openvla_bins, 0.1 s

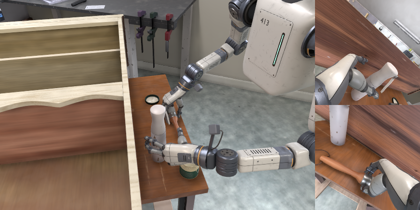R 68 51 1114, 5 87 49, -97 16 -18, 33, tips 16 21 124, 24 70 125, 6 69 125, -10 43 56, -22 41 51. L 21 101 804, -36 -37 85, 92 -27 28, 96, tips 15 11 123, 23 -104 125, 6 -104 125, -10 -40 66, -21 -39 60. Camera 772, -2 -77 -63

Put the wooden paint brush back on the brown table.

128 128 128 128 128 128 49 127 120 131 129 133 129 128 132 130 128 128 128 128 128 128 128 128 128 128 128 128 255 128 128 128 128 128 128 128 128 128 128 128 128 128 128 128
